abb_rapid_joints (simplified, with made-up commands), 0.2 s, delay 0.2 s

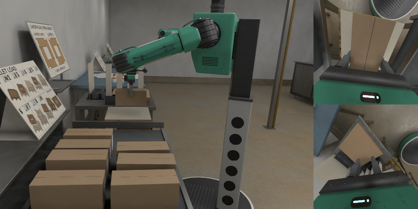R joints 92 78 -91 95 89 -75 -65, 595 -536 1104, 27 6 -96, -96 14 -26, 33. L joints 68 15 -86 89 69 -88 99, 559 -12 915, -1 0 -100, -43 90 1, 80. Torso joints 735. Base. Camera -124 1448 1267, 31 -91 -26, -94 -34 4
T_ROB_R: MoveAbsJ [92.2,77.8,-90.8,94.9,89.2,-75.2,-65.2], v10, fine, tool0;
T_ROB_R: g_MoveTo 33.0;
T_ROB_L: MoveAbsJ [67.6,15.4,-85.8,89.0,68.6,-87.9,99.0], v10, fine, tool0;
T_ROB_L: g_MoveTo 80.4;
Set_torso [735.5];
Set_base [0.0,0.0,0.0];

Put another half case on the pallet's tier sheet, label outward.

T_ROB_R: MoveAbsJ [97.5,63.4,-91.0,66.0,91.7,-93.8,-75.4], v600, fine, tool0;
T_ROB_L: MoveAbsJ [68.3,3.0,-86.0,77.7,68.1,-87.8,99.6], v300, fine, tool0;
T_ROB_L: g_MoveTo 66.4;
Set_torso [736.7];
